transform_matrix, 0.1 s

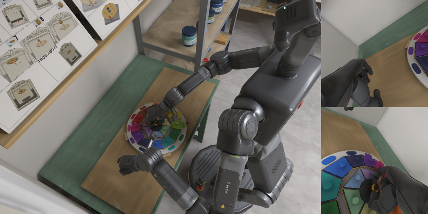R 382 262 53, 0 0 -100, 64 77 1, 8, tips 17 31 106, 24 62 108, 7 44 63, -10 42 56, -22 41 52. L 280 510 108, 1 0 -100, -88 -48 -1, 26, tips 16 -19 107, 16 -75 108, 7 -44 74, -10 -40 66, -22 -39 60. Base. Camera -84 637 1051, 43 -39 -82, -73 -68 -6
right matrix: -0.769 0.639 0.005 0.382 0.639 0.769 0.004 0.262 -0.001 0.006 -1.000 0.053; gripper: 0.008; thumb: 0.017 0.031 0.106; index: 0.024 0.062 0.108; middle: 0.007 0.044 0.063; ring: -0.010 0.042 0.056; little: -0.022 0.041 0.052
left matrix: 0.481 -0.877 0.006 0.280 -0.877 -0.481 0.003 0.510 0.000 -0.007 -1.000 0.108; gripper: 0.026; thumb: 0.016 -0.019 0.107; index: 0.016 -0.075 0.108; middle: 0.007 -0.044 0.074; ring: -0.010 -0.040 0.066; little: -0.022 -0.039 0.060
base: 0.000 0.000 0.000

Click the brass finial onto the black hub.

right matrix: -0.769 0.639 0.001 0.380 0.639 0.769 0.000 0.262 -0.001 0.000 -1.000 0.042; gripper: 0.000; thumb: 0.018 0.045 0.099; index: 0.021 0.045 0.098; middle: 0.007 0.045 0.063; ring: -0.010 0.043 0.056; little: -0.022 0.042 0.051
left matrix: 0.481 -0.877 0.005 0.280 -0.877 -0.481 0.002 0.511 0.001 -0.005 -1.000 0.107; index: 0.016 -0.075 0.107; middle: 0.007 -0.044 0.075; ring: -0.010 -0.040 0.065; little: -0.021 -0.039 0.060
